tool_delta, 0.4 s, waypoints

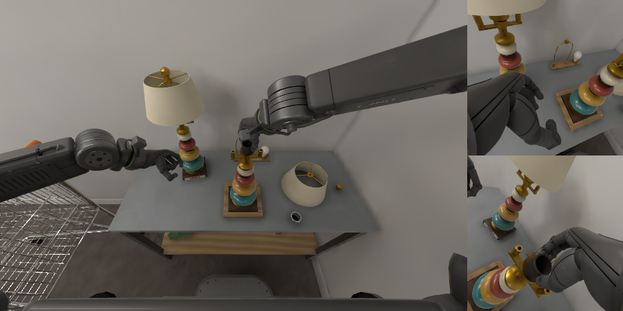R 42 312 321, 0 100 0, -40 0 92, 22, tips 5 22 104, 20 58 105, 5 57 105, -8 34 48, -18 34 44. L -161 385 279, 64 72 -25, -3 -31 -95, 23, tips 13 -15 91, 14 -64 91, 5 -37 63, -8 -33 55, -18 -33 50. Base. Head 0 48. Camera 657, 0 74 67, 100 0 0

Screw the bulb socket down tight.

R501500500500500500504t501499500i500503500m500503500r500501499l500500499 L499500500500500500501t500500500m500500500r500500500l500500500 B500500500
